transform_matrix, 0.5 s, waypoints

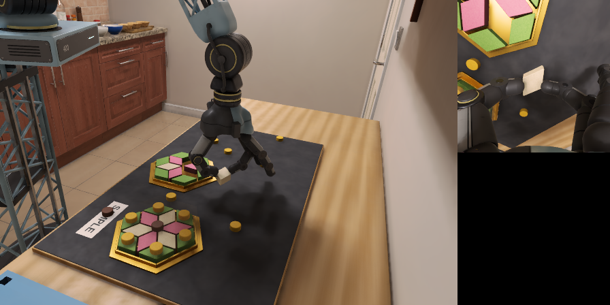R 633 -352 69, 1 -1 -100, 94 35 1, 26, tips 0 -27 158, 30 110 168, 0 22 160, -30 111 168. Camera 610 -1038 478, 4 89 -46, 100 -2 5
matrix: -0.345 0.939 0.008 0.633 0.939 0.345 -0.006 -0.352 -0.008 0.005 -1.000 0.069; gripper: 0.026; thumb: 0.000 -0.027 0.158; index: 0.030 0.110 0.168; middle: 0.000 0.022 0.160; ring: -0.030 0.111 0.168

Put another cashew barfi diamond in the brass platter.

matrix: -0.177 0.984 -0.001 0.558 0.984 0.177 0.002 -0.250 0.002 0.000 -1.000 0.069; gripper: 0.011; thumb: 0.000 -0.026 0.157; index: 0.030 0.111 0.168; middle: 0.000 0.019 0.159; ring: -0.030 0.111 0.167
